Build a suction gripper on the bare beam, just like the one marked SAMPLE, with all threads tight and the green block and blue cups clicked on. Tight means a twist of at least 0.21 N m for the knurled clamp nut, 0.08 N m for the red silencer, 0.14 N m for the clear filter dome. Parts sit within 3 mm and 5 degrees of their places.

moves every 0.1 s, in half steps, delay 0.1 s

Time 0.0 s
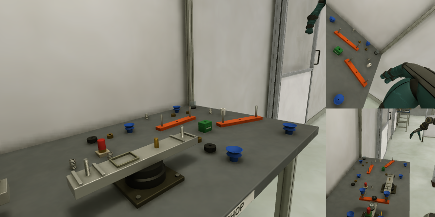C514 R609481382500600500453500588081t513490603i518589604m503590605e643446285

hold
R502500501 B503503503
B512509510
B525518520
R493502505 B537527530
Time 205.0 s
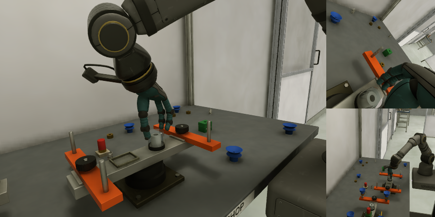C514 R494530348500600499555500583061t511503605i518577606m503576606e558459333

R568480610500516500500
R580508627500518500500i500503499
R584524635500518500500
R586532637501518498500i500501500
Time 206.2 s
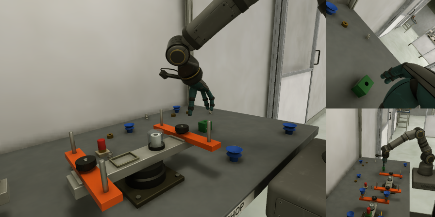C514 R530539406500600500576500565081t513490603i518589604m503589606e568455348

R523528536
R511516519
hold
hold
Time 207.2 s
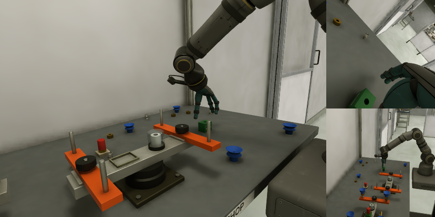C514 R534543412500600500578500562081t513490603i518589604m503589606e567456351

hold
R502502501t500502500i500495501m501498499
R500518503t500508501i500489501m501492499
R499536502t500513501i500486501m500489500
R499548502t500514501i500488500m500487500
R500548500t500512500i500489500m500487500
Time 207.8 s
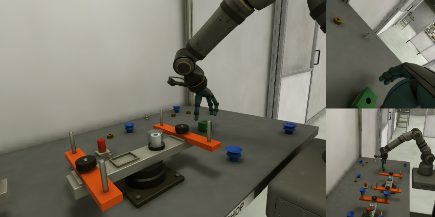C514 R534547412500600500578500562066t513499605i518577605m504580605e565458352

R502534501t500512500i500489500m500488500
R502520501t500512500i500488500m500488500
Rt500504500i500499500m500495500
Rt500505500i500497500
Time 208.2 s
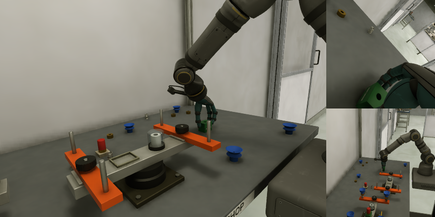C514 R534552412500600500578500562039t513513605i518564606m504565605e563459353

Rt501512498i500493498m500499499
Rt501519496i500488498m500496499
hold
Rt501518496i499486497m500493499
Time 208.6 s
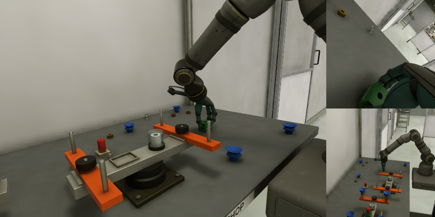C514 R534552412500600500578500562035t513516604i518564605m504565605e563459353

hold
R500496500
R500482500t502518496
R498460499500498500500
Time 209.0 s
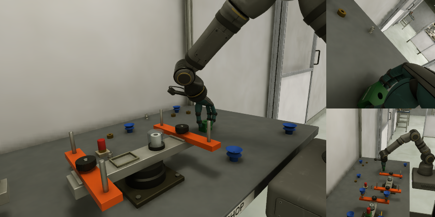C514 R534552412500600500578500562035t513516604i517563605m503564605e563459352

R493426492500490500500
R488398483500478500500
R478388467500460500500
R469396452500446500500
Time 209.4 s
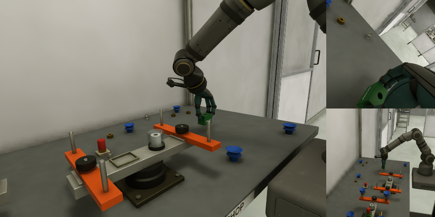C514 R533541411500600500574500568035t513516604i517563605m503564605e570454348

R459418442500432500500
R454440436500426500500
R453462434500422500500
R452476432500420500500
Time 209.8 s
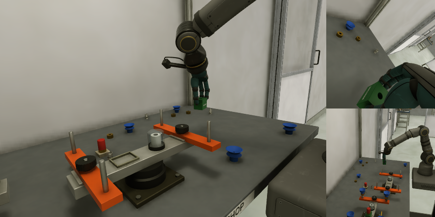C514 R526528401500600500544500590035t513516604i517563605m503564605e581449340

R451486430500418500500
R451492430500418500500
R451494430498418499500
R451496430498418499500
